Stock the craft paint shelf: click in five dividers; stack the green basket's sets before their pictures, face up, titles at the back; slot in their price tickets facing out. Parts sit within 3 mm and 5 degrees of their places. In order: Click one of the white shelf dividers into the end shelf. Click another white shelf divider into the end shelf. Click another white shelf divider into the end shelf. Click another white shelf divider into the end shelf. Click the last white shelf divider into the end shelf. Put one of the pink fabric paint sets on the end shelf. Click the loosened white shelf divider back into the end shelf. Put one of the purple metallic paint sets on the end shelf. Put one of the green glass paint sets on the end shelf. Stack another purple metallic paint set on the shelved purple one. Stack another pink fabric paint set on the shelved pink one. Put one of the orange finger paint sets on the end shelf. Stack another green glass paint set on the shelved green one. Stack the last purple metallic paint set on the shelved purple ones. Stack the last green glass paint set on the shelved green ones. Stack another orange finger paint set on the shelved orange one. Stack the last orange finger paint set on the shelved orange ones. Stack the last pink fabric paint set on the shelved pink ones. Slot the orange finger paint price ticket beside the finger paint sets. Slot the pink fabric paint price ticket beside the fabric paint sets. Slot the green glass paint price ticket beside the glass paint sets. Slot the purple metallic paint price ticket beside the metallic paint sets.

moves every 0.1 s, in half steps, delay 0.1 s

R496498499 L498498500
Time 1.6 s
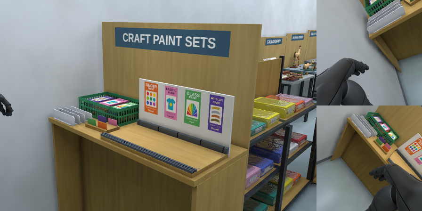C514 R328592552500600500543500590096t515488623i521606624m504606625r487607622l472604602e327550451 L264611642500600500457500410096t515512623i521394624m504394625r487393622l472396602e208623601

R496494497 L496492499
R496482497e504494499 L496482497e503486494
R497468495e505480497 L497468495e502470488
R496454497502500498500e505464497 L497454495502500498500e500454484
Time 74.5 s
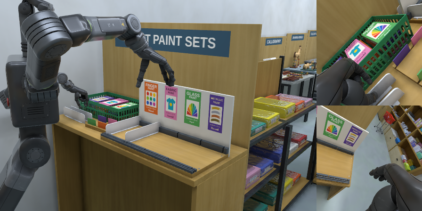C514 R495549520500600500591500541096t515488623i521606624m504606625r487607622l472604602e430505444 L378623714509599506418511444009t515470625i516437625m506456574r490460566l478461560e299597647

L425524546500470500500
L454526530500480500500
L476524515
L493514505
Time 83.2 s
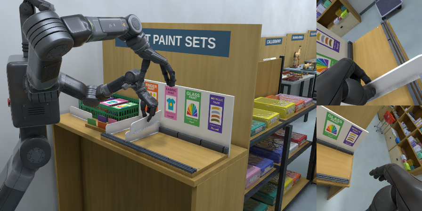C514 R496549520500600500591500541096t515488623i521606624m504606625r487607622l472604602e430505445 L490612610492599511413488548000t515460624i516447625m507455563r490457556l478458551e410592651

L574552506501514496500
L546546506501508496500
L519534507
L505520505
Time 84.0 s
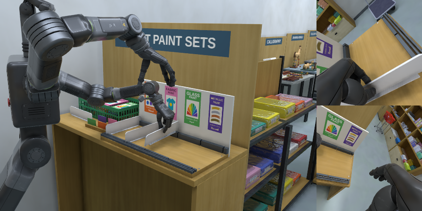C514 R496549520500600500591500541096t515488623i521606624m504606625r487607622l472604602e430505445 L507626610494599513418488557000t515460624i516447625m507455563r490457556l478458551e418589641

hold
hold
L496496501
L494496503
L492496503
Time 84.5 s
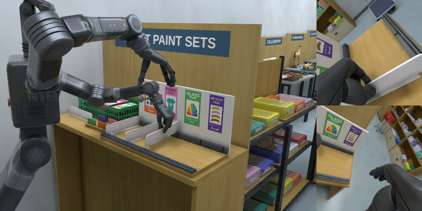C514 R496549520500600500591500541096t515488623i521606624m504606625r487607622l472604602e430505445 L507626610495599513418488557000t515460624i516447625m507455563r490457556l478458551e418590641

L494496501
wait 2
L498498502
L500502502498502500500
L499506504498504500500
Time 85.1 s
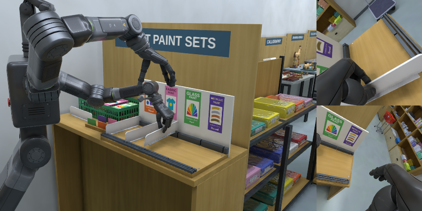C514 R496549520500600500591500541096t515488623i521606624m504606625r487607622l472604602e430505445 L506626610494599513418488556000t515460624i516447625m507455563r490457556l478458551e418590642

L499508504498504500500
L499506504498504502500
L502504502495504503500
L502500500495506503500
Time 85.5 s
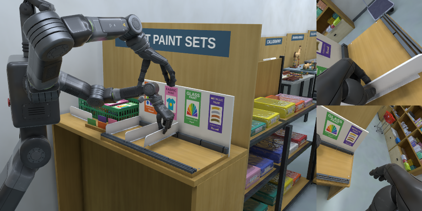C514 R496549520500600500591500541096t515488623i521606624m504606625r487607622l472604602e430505445 L506627611494599512420488559000t515460624i516447625m507455563r490457556l478458551e418590641

L502498498495510503500
L502498498495512503500
L502498498498512502500
L502496498498512502500
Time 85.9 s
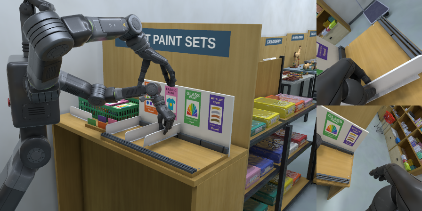C514 R496549520500600500591500541096t515488623i521606624m504606625r487607622l472604602e430505445 L507628610492599509424488564000t516460624i516447625m507455563r490457556l478458551e420588639

L502496498498512502500
L502498498496510499500
L500500500494508497500
L495502505489502492500t502479491i504520490
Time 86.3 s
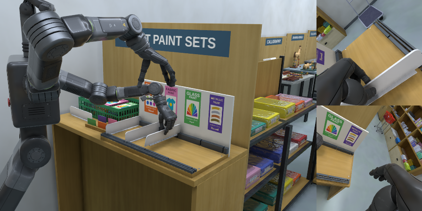C514 R496549520500600500591500541096t515488623i521606624m504606625r487607622l472604602e430505445 L508628610492599508429489570000t516460624i516447625m507455563r490457556l478458551e422586638

L491504509487498490500
L488506511485496488500
L490504511487498490500
L492506511489498492500
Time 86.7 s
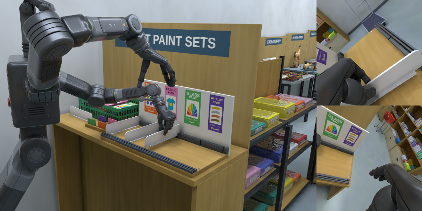C514 R496549520500600500591500541096t515488623i521606624m504606625r487607622l472604602e430505445 L508629611498600500429498570000t516460624i517447625m507455563r490457556l478458551e418590641

L493506509491498493500
L493508507491498493500
L495510509493498495500
L497508508495498495500
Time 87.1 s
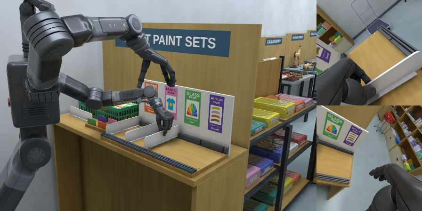C514 R496549520500600500591500541096t515488623i521606624m504606625r487607622l472604602e430505444 L507631612503600493428507569000t516460624i517447625m507455563r490457556l478458551e414595643

L499506504
L502504500498496500500
L505502497500494500500
L505502497500494500500
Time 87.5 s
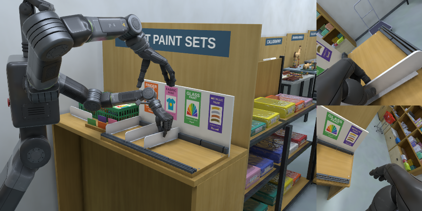C514 R495549520500600500591500541096t515488623i521606624m504606625r487607622l472604602e430505444 L507632613505599491427510568000t516460624i517447625m507455563r490457556l478458551e413596643

L505500497
L503498496500498498500
L498500500503502496500
L494500503503504496500
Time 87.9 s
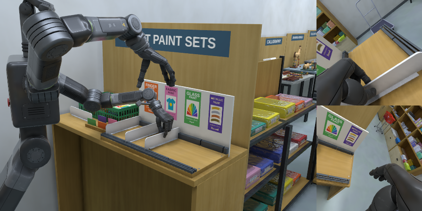C514 R495549520500600500591500541096t515488623i521606624m504606625r487607622l472604602e430505445 L507633612505599491425510566000t516461624i517448625m507455563r490457556l478458551e413596642

L494502503503504496500
L494500503
hold
hold
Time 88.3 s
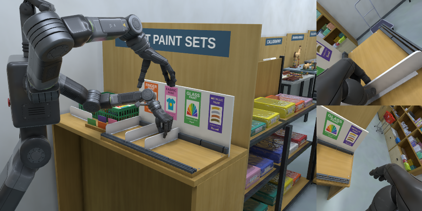C514 R496549520500600500591500541096t515488623i521606624m504606625r487607622l472604602e430505444 L507634612507599493427510567000t516461624i517448625m507455563r490457556l478458551e412597643

hold
L498500500502502500500t503473487i505525487r499500501
L498504500502500498500t506458473i509539472m500500501l501501501
L498508500t509450463i512546461
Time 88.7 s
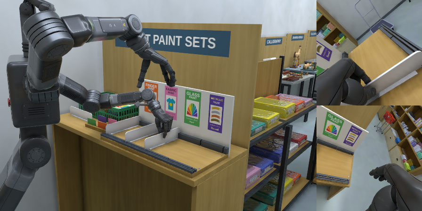C514 R496549520500600500591500541096t515488623i521606624m504606625r487607622l472604602e430505445 L507634612507599493427510568000t516460624i517447625m507455563r490457556l478458551e412597643

L496514501t509451462i512546459
L496520501t509452463m500500499r500500499l500499500
L498524500t509454465i513549458
L500530500t508456467i513550457
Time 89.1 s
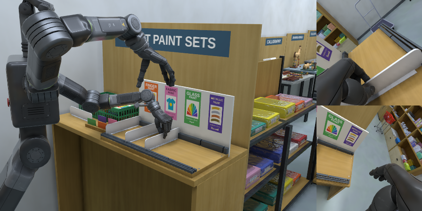C514 R495549520500600500591500541096t515488623i521606624m504606625r487607622l472604602e430505445 L506634613509599493427511567000t516456622i516444625m507455564r490457557l478459551e411598643

L500534498t509455465i513550460
L500534498
hold
L502520498
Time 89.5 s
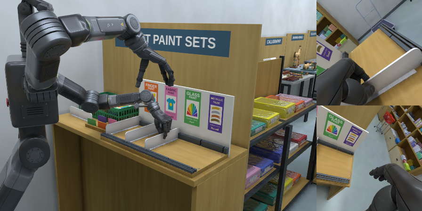C514 R494548520500600500591500541096t515488623i521606624m504606625r487607622l472604602e430505444 L506635613510599493427512567000t516455622i516444624m507455563r490457556l478458551e411598643

L502508498
L502500498
L502496498
L503494496
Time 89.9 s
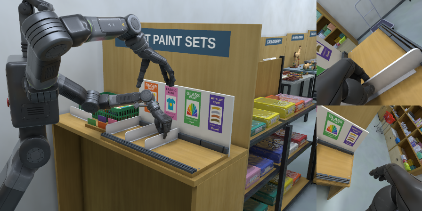C514 R495549520500600500591500541096t515488623i521606624m504606625r487607622l472604602e430505445 L506635613508599493427511568000t516455622i516443624m507455563r490457556l478458551e411598643

hold
hold
L498498500
hold
L500498500
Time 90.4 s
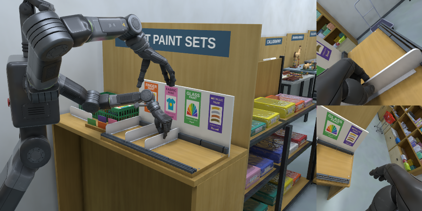C514 R496549520500600500591500541096t515488623i521606624m504606625r487607622l472604602e430505444 L506635613508599493427510568000t516454622i516443625m507455563r490457556l478458551e411598643

hold
L498498502
hold
Lt508457466i513552459
hold
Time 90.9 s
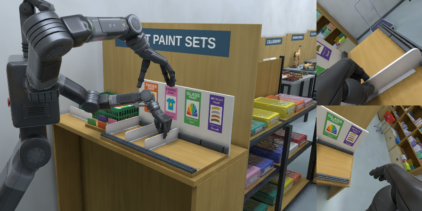C514 R496549520500600500591500541096t515488623i521606624m504606625r487607622l472604602e430505444 L506635613508599493427511568000t516453621i516442625m507455563r490457556l478458551e410599643

L498498502
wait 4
L500498500t504474485i507534482
L503496496t500497499i500504499
L505494497t500501500i500499500
L502496498t500499499i500497500
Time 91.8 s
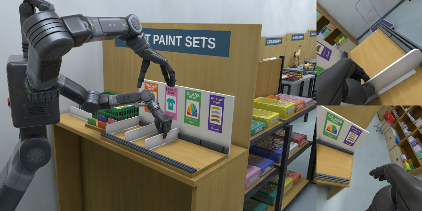C514 R496549520500600500591500541096t515488623i521606624m504606625r487607622l472604602e430505445 L506634613508599493427510568000t515457623i516443625m507455563r490457556l478458551e410598643

Lt500499498i500496500
Lt500499499i499496500
Lt500506500i499496500m500500502r500501502l500501501
Lt500509501m500501507r500500504l501502505
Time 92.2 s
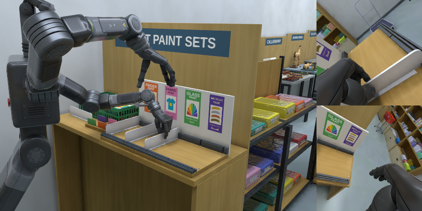C514 R496549520500600500591500541096t515488623i521606624m504606625r487607622l472604602e430505444 L507634613508599494427510568000t515460623i516438625m507455563r490457556l478458551e411598643

Lt500511501m500501505r500501504l500501503
Lt500507501m500503505r501503504l501502505
Lt500503501i500501501m500500505r500503504l500500503
L498498502t500500501m500500505r500501504
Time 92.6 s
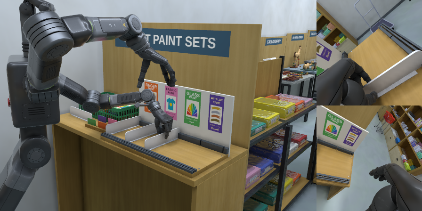C514 R496549520500600500591500541096t515488623i521606624m504606625r487607622l472604602e430505444 L507634612508599493427510568009t515470624i515436625m507457569r490459561l478460556e411598643

L498494502i500501500r500499504l500500502
L498488500m499500502r500500502
L498484500r500500502
Ll501500501
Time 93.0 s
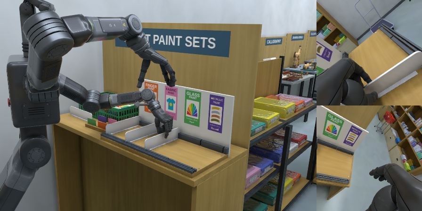C514 R496549520500600500591500541096t515488623i521606624m504606625r487607622l472604602e430505445 L507633612508599493427510568008t515470625i515437625m506457573r490460565l478460559e411598643

hold
Ll501501501
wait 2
Le502508486
Le502518470
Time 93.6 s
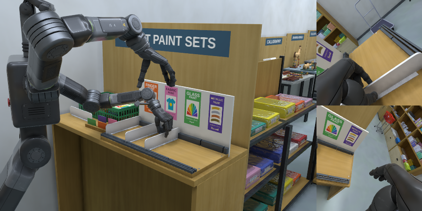C514 R496549520500600500591500541096t515488623i521606624m504606625r487607622l472604602e430505445 L507632612508599494427510568008t515470625i515437625m506457574r490460566l479461560e411597643

Le503524460
Le504522456
Le506520454
Le506516456
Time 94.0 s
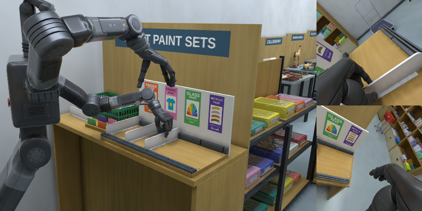C514 R496549520500600500591500541096t515488623i521606624m504606625r487607622l472604602e430505444 L507632612508599493427510568008t515470625i515437625m506457574r490460566l479461560e412601636

hold
hold
hold
L498492502
L498484502
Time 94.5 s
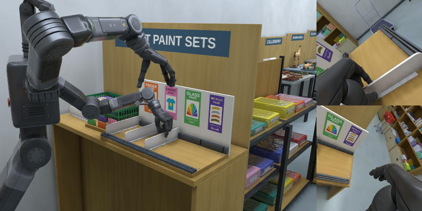C514 R496549520500600500591500541096t515488623i521606624m504606625r487607622l472604602e430505445 L507632612508599493427510568008t515470625i515437625m506457574r490460566l479461560e412603631

L498472502e504488517
L495460503e503484523
L486456512500496500500e494490531
L470456524500492500500e480498544
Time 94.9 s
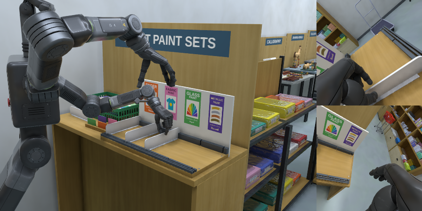C514 R496549520500600500591500541096t515488623i521606624m504606625r487607622l472604602e430505445 L507628613508599494427510567008t515470625i515437625m506457574r490460566l479461560e413602634

L445466545500484500500e452510568
L425476564500478500500e429522575
L406490582498472500500
L395494591498468500500
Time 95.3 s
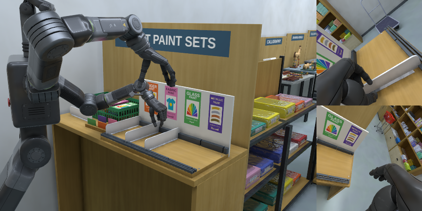C514 R496549520500600500591500541096t515488623i521606624m504606625r487607622l472604602e430505445 L498621620509599495421510560008t515470625i515437625m506457574r490460566l479461560e404603645

L390496594500466502500
L390496594500464502500
L392498596500464502500
L392498596500464500500
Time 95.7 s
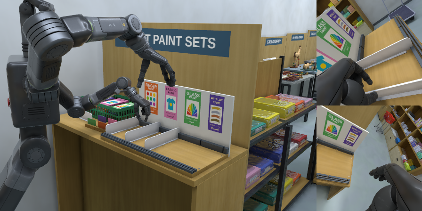C514 R496549520500600500591500541096t515488623i521606624m504606625r487607622l472604602e430505444 L477620639510599497409511540008t515470625i515437625m506457574r490460566l479461560e383610656

L392500598500464500500e383508527
L392502596500464500500e385504517
L392506594498464502500e386496511
L392506596500464502500e384490504
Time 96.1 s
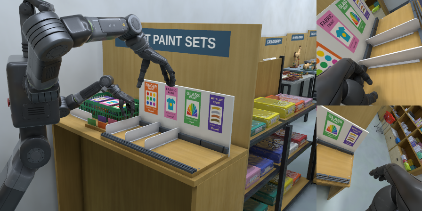C514 R495549520500600500591500541096t515488623i521606624m504606625r487607622l472604602e430505444 L456620658511599499402511516008t515470625i515437625m506457574r490460566l479461560e359612662

L394506597500462502500e389488497
L394506595500462500500e397490486
L394508595500464500500e406492477
L394508595500464502500e417494471
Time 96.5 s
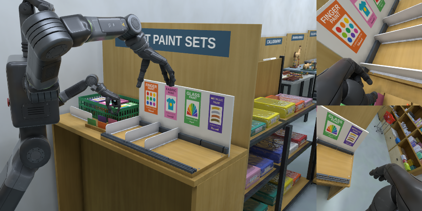C514 R495549520500600500591500541096t515488623i521606624m504606625r487607622l472604602e430505444 L434621676511599501401511491008t515470625i515437625m506457574r490460566l479461560e337610662

L394506597500464502500e430496468
L394506595500464502500
L392506596500464502500
L392504596500464500500
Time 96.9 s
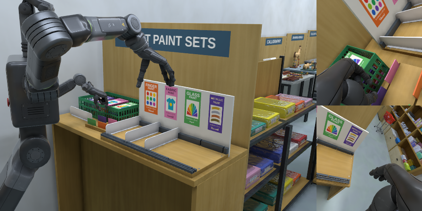C514 R495549520500600500591500541096t515488623i521606624m504606625r487607622l472604602e430505444 L413622695511599503406511467008t515470625i515437625m506457574r490460566l479461560e322609655

L392504594500464500500
L394506595500464502500
L397508593500464502500
L403510588500468502500
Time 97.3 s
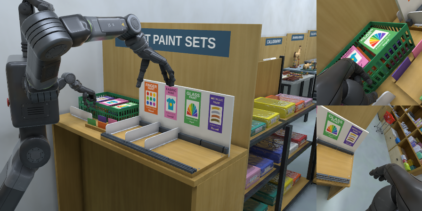C514 R495549520500600500591500541096t515488623i521606624m504606625r487607622l472604602e430505444 L391623714510599506417511445008t515470625i515437625m506457574r490460566l479461560e314608651

L420518570502474500500
L440522552502480500500
L465524532500488502500
L484518514500494502500
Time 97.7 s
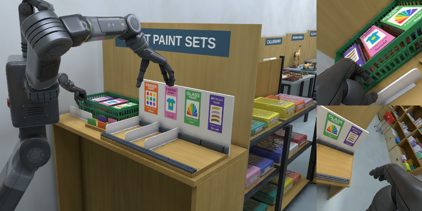C514 R495549521500600500591500541096t515488623i521606624m504606625r487607622l472604602e430505444 L374626728509599508429512431008t515470625i515437625m506457574r490460566l479461560e312608649

L497512506
hold
hold
L502498498
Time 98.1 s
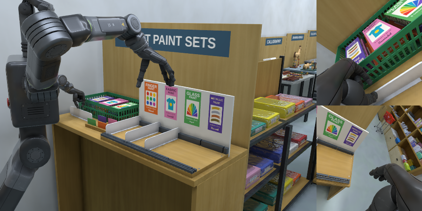C514 R495549521500600500591500541096t515488623i521606624m504606625r487607622l472604602e430505444 L372629731508599508431511429008t515470625i515437625m506457574r490460566l479461560e312608649

hold
L502502498
L504506501
L506516501
L506526499
